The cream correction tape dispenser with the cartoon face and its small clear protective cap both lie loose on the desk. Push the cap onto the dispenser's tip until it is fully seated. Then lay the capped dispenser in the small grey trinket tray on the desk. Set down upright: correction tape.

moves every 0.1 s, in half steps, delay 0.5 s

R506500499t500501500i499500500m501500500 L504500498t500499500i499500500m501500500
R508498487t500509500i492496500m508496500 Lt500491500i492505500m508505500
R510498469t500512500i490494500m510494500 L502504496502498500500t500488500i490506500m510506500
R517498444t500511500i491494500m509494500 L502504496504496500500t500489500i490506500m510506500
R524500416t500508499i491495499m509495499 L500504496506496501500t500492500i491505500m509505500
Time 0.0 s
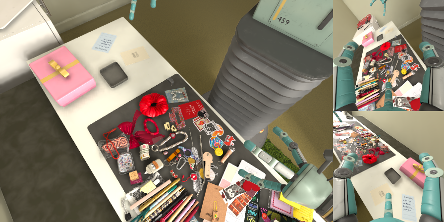C563 R474606406482539410408526529142t500418647i571541647m429541647e542617484 L560612280442535574579499562142t500582647i571459647m429459647e663612257

R531500391t500506500i491495500m509495500 L501504494508496501500t500494500i490506500m510506500
R537500374t500505500i491495500m509495500 L501504494508494501500t500495500i490506500m510506500
R539502364505496507500t500506500i490494500m510494500 L501506494510492499500t500495500i490505500m510505500
R541506360510490513500t500507500i490494500m510494500 L501506492510490499500t500493500i490506500m510506500
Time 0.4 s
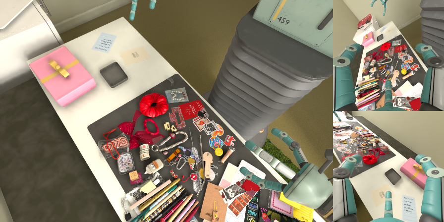C563 R475606404482539410408526529128t500428647i562536647m438536647e542618483 L561612280442535574578498562128t500572647i562464647m438464647e663612257

R538510366515484522500t500508500i490494500m510494500 L501504492512490499500t500492500i490506500m510506500
R535516377521478527500t500508500i490494500m510494500e416452464 L501504490514490500500t500492500i490506500m510506500
R531518393524474531500t500508500i490494500m510494500 L499504490514488500500t500492500i490506500m510506500
R527520407526474533500t500508500i490494500m510494500 L499506490516488500500t500491500i490506500m510506500
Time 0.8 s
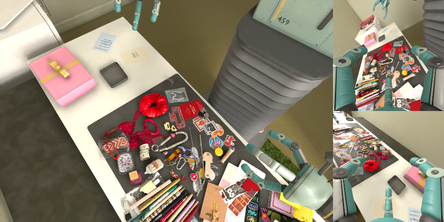C563 R479606387482539410408526529107t500436647i552530647m448530647e536619480 L560612280440531573576496564106t500564647i551470647m449470647e664613258

R524520418526472535500t500508500i489494500m511494500 L499506490516486500500t500491500i489506500m511506500
R523520422524472535500t500511500i490494500m510494500e440422467 L501506490516488502500t500489500i495503500m505503500
R522518430520474531500t500512500i495497500m505497500e454452466 L501504490514488502500t500488500i495503500m505503500
R521516442517480524500t500512500i497498500m503498500e468476468 L501506492512490501500t500488500i497502500m503502500
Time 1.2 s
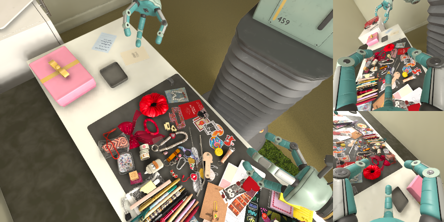C563 R485608366486544412403513522082t500445647i540523647m460523647e522612474 L560612279436527572573491568082t500555647i540477647m460477647e666615259

R518514452516484520500t500505500i498499500m502499500e477492471 L501506494510492499500t500496499i494504498m506504498
R517512458514486518500t500508498i487493496m513493496e485502478 L501506494508494499500t500487495i481511492m519511492
R517512456516484520500t500504500i499500500m501500500e484518464 L501504494508492499500t500496499i496502499m504502499
R518516448519480524500t500509498i491495497m508495497e482532451 L501504492512490499500t500487496i488507495m512507495
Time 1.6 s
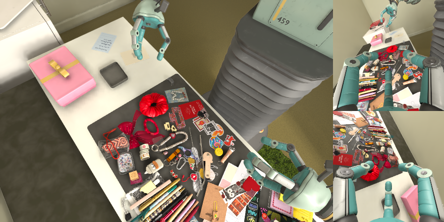C563 R488611354489554417401491507057t500457647i528516647m472516647e507595467 L559612277430520569567485572059t500543647i530483647m470483647e668617261

R522520438525476529500t500501501i506503502m494503502 L501506492514488500500t500502503i510494504m490494504
R522522434526474533500i505502501 L499506490516488500500t500503502
R524520434526474533500t500498501 L499506490516488500500
R522520436526474533500m497502500 L499506490516488500500
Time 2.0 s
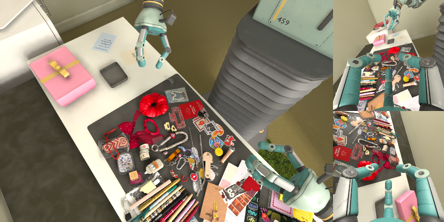C563 R490613348490560420402479497040t500467646i522513646m478513646e500593460 L558612276427517567564481575033t500531645i519489643m481489643e669619262

R522520438526474533500i501501500 L499506490516486502500
R522520438526474535500 L499506492514486502500
R522520438526474535500 L499506492516486500500
R522520438526474535500 L499506492516488500500
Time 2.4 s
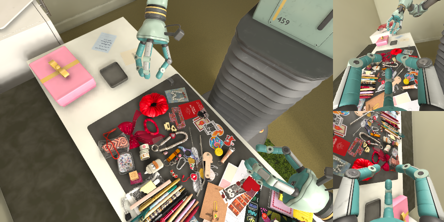C563 R492616339489567427409464481042t500470647i525514646m475514647e495600444 L558612275423512563559475577041t500530646i524486646m476486646e671621263

R522520438526474533500 L501506490516488500500
R522520438524474533500e492476453 L499506490516488500500
R524520438524474533500e489462458 L499506490516486500500
R522520438524474533500e489448458 L499506490516486500500
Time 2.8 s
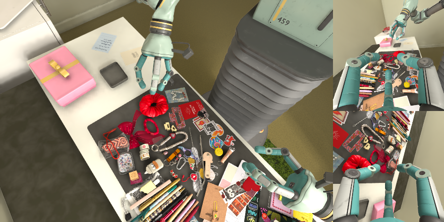C563 R494619329485575435421451462045t500470647i526515647m473515646e490601428 L557613273418506557553469579046t500531647i527485647m473485647e672624265

R522522438526474533500e492442453 L501506492514488500500
R522520438526474533500e493440455 L501506492514488500500
R522522438524474533500e500438450 L499506492514488500500
R521520440524474535500e504434448 L499508492514490500500
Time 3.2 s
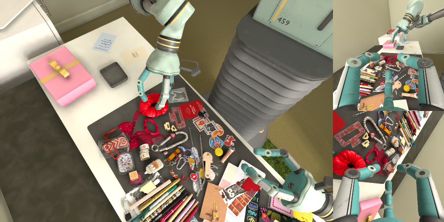C563 R497623320479580444438444444045t500470647i526515647m473515646e488597411 L556613272414501552547461579046t500531647i527485647m473485647e674626268

R521522440524474535500e508438449 L501506492512490501500
R521520440524474533500e512438447 L501506492510492501500
R521522440524474533500e521438442 L501504494508492501500
R522524438526474533500e525438443 L501504494508494499500
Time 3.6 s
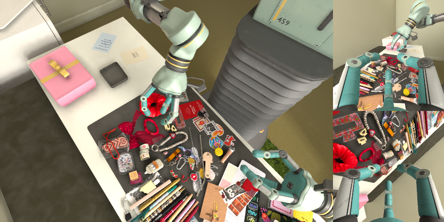C563 R500626310471583452459444428045t500470647i526515647m473515646e487587396 L555613271411497545541455579046t500531647i527485647m473485647e676628269

R520532438526474533500e534448436 L502504496506496499500
R516540437524474533500e540460434 L502506496
R511552441522476531500e539474440 L502504496504498500500
R504566446519480526500e536492448
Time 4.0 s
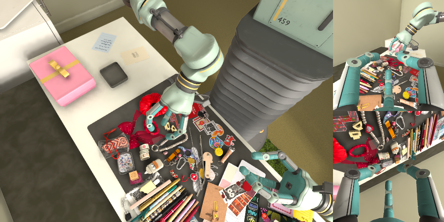C563 R502630300461582458481448416045t500470647i526515647m473515646e490574380 L555613270408494540537450578046t500531647i527485647m473485647e677630271

R499570460514486520500e524508467
R495564473
R495544487503496504500
R497524496
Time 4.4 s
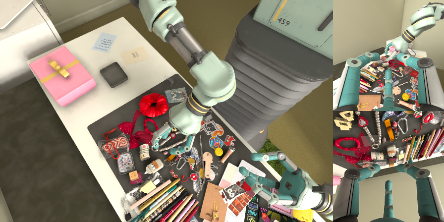C563 R505635290452579463503460409045t500470647i526515647m473515646e498564363 L554613269408493537535447577046t500531647i527485647m473485647e677631272

hold
hold
hold
hold
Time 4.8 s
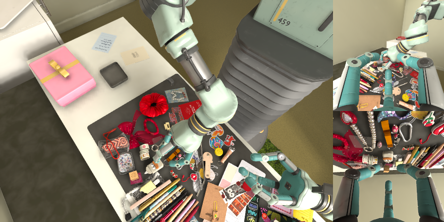C563 R504646284446577465514468406045t500470647i526515647m473516646e508563351 L554613269407492537535447577046t500531647i527485647m473485647e677631272

hold
hold
R504502497
hold
hold
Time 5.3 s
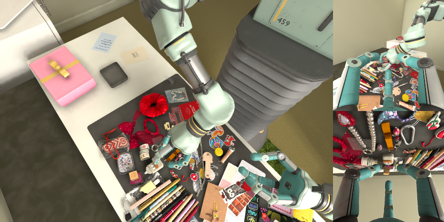C563 R503647284446577465515468406045t500470647i526515647m473516646e508564350 L554613269407492537535447577046t500531647i527485647m473485647e677631272

hold
hold
R497508496
R489516493500498502500
R479532489500496502500
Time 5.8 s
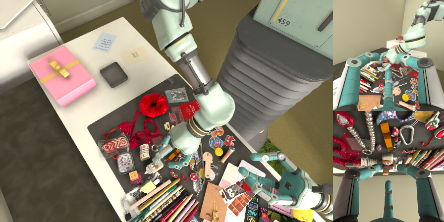C563 R504648283446577465515468406045t500470647i526515647m473516646e508565350 L554613269407492537535447577046t500531647i527485647m473485647e677631272

R475542487
R479546487
R487544490
R495536493
R498528496
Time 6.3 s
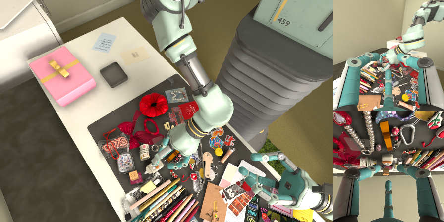C563 R503649283446577465515468406045t500470647i526515647m473516646e508565350 L554613269407492537535447577046t500531647i527485647m473485647e677631272

R500518496
hold
hold
hold
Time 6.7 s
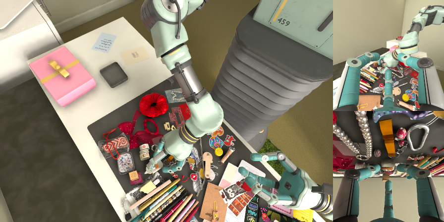C563 R499656281446576464516468407045t500470647i526515647m473516646e508571350 L554613269407492537535447577046t500531647i527485647m473485647e677631272

hold
hold
Rt500498501
Rt500502501i498498500m502498500
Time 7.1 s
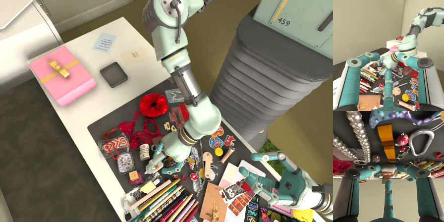C563 R499658280446576464517468407044t500470646i526515647m473516646e508573349 L554613269407492537535447577046t500531647i527485647m473485647e677631272

Rt500504500i496497500m504498500
Rt500504500m504498500
Rt500505500i496498500m504498500
Rt500499500i501500500m504498500
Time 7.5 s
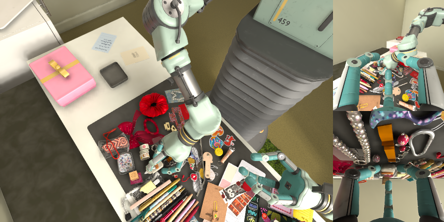C563 R499658280446576464516468407044t500471646i526515646m473516646e508574349 L554613269407492537535447577046t500531647i527485647m473485647e677631272

Ri501500500m504498500
Rt500510496i486491494m512493495
Rt500522490i472483484m525486485
Rt500531483i463477472m533481474
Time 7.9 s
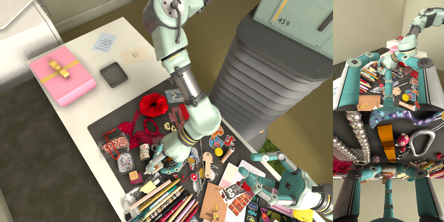C563 R498659280446576464516468407037t500474646i523514647m477514646e508574349 L554613269407492537535447577046t500531647i527485647m473485647e677631272

Rt500525487i472477480m518489487
Rt500518492i480480487m509494494
R502502500t500517493i482480488m508495495
Ri483480488
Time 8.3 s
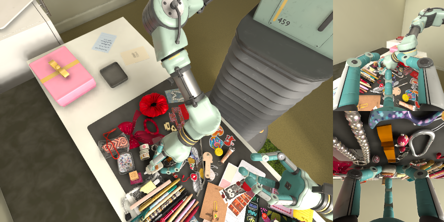C563 R499659280446576464517468407029t500476646i521514646m485509644e508574349 L554613269407492537535447577046t500531647i527485647m473485647e677631272

Rm507496495
Rt500517493i484480489m506496496
Rt500515494i487481491m504498498
Rt500514494i488481491
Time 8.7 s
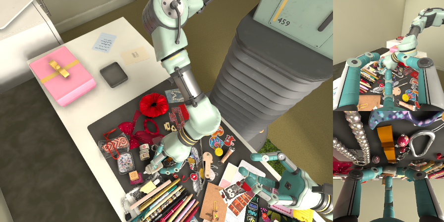C563 R499659280446576464517468407023t500477645i518516645m490506641e508574349 L554613269407492537535447577046t500531647i527485647m473485647e677631272

Ri488480491m503499499
Ri489480491m502499499
R502496498t500513494m501500499
R502480498t500512495i489481491m500501500
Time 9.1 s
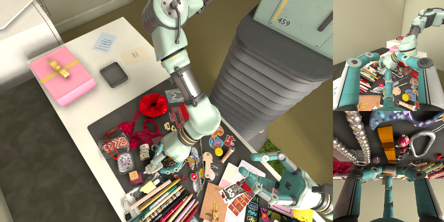C563 R498659280446576464517468407023t500477646i518515646m490506641e508574350 L554613269407492537535447577046t500531647i527485647m473485647e677631272

R504458498498500498500t500513494
R506432499497500496500i491484493m500499499
R512416499493500487500t500511496i493487495m498500501
R520414500489500476500e442462578
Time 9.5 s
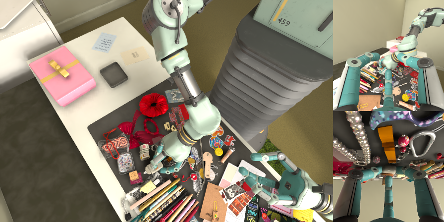C563 R498659281446576464517468407023t500477646i520514646m491506641e508574350 L554613269407492537535447577046t500531647i527485647m473485647e677631272

R526422501486500466500i491486494m499500501
R528436501483500460500
R530446502481500457500t500511495
R530454502479500455500
